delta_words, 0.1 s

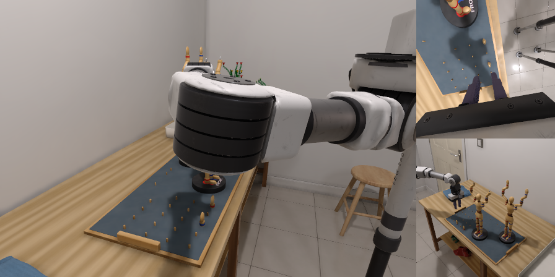R -17 289 613, 1 100 1, 95 -1 -32, 26. Base. Camera 486, 0 34 94, 100 -1 0

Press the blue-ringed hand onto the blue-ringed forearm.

R right 5 down 65 near 14 tipaway 0 close 3
